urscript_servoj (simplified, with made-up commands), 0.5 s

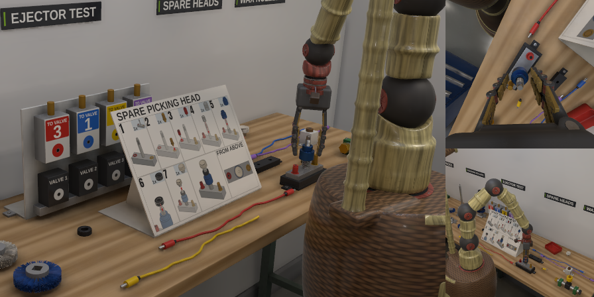R joints 18 2 39 111 0 28 22, 429 -130 101, 0 0 -100, 65 76 0, 54. Torso joints 275. Base. Camera -799 1128 692, 75 -58 -33, -60 -80 6
servoj([0.3195, 0.0269, 0.6747, 1.9425, 0.0069, 0.4938, 0.3781])
rq_move(150)
set_torso([0.275])
set_base([0.000, 0.000, 0.0000])

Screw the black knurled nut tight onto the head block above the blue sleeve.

servoj([0.3089, -0.0679, 0.6037, 1.9753, 0.0112, 0.6235, 0.3229])
